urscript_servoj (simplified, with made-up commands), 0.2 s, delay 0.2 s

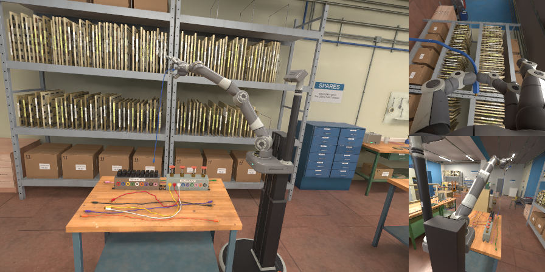R joints 38 30 47 41 115 -55 -117, 794 -343 979, 74 -67 -8, 6 -6 100, 0, tips 0 -13 158, 30 94 177, 0 8 162, -30 95 176. Torso joints 978. Base. Camera 830 1588 925, -18 -95 -24, -98 16 8
servoj([0.6579, 0.5293, 0.8290, 0.7239, 2.0000, -0.9525, -2.0384])
rq_move(255)
set_thumb([0.000, -0.013, 0.158])
set_index([0.030, 0.094, 0.177])
set_middle([0.000, 0.008, 0.162])
set_ring([-0.030, 0.095, 0.176])
set_torso([0.978])
set_base([0.000, 0.000, 0.0000])

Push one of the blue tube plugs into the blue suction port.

servoj([0.6602, 0.5251, 0.8292, 0.7288, 2.0005, -0.9520, -2.0354])
set_thumb([0.000, 0.002, 0.148])
set_middle([0.000, -0.017, 0.143])
